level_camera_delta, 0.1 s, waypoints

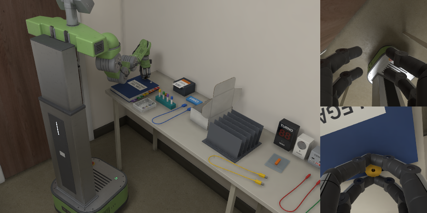R -86 1148 2143, 0 100 0, -44 0 90, 0, tips 19 -6 146, 18 1 143, -18 5 145, -18 -4 146. L -636 1130 2160, 0 100 0, 100 0 -7, 33, tips 18 25 147, 18 -25 147, -18 -25 147, -18 25 147. Base. Camera 1198, 1 55 83, 100 -2 0

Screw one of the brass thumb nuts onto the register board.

R500500499500559500500t500525484i500470479m500465475r500535475 L501499499500499500501i500499500m500499500r500501500 B500501500
